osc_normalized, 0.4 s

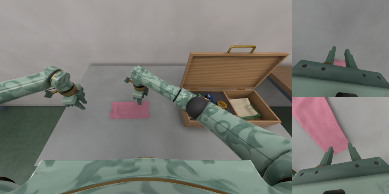R 472 32 72, -1 0 -100, 96 -27 -1, 46. L 411 359 109, -1 0 -100, 100 8 -1, 29. Base. Head 0 54. Camera 123 0 591, 58 0 -81, 0 -100 0

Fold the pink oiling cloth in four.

[-0.041, 0.106, 0.028, -0.015, -0.033, -0.388, -0.02, 0.000, 0.000, 0.000, 0.000, 0.000, 0.000, 0.47, 0.000, 0.000, 0.000, 0.000, 0.000]
